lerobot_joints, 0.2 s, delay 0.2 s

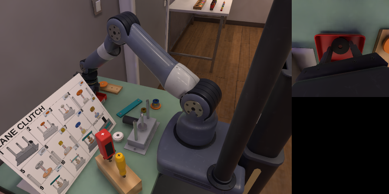R joints 12 65 63 5 46 -33, 639 -107 818, 12 4 -99, 31 -95 -1, 56. Torso joints 533. Base. Camera 17 548 1533, 32 -70 -64, -92 -39 -3
{"j1.pos": 12.0, "j2.pos": 64.8, "j3.pos": 62.9, "j4.pos": 5.4, "j5.pos": 46.2, "j6.pos": -33.4, "grip.pos": 51, "t1.pos": 532.5, "forward.pos": 0.0, "left.pos": 0.0, "turn_left.pos": 0.0}

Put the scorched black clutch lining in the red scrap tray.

{"j1.pos": 12.0, "j2.pos": 64.9, "j3.pos": 62.8, "j4.pos": 5.4, "j5.pos": 46.2, "j6.pos": -33.4, "grip.pos": 64, "t1.pos": 532.4, "forward.pos": -0.1, "left.pos": -0.1, "turn_left.pos": 0.0}
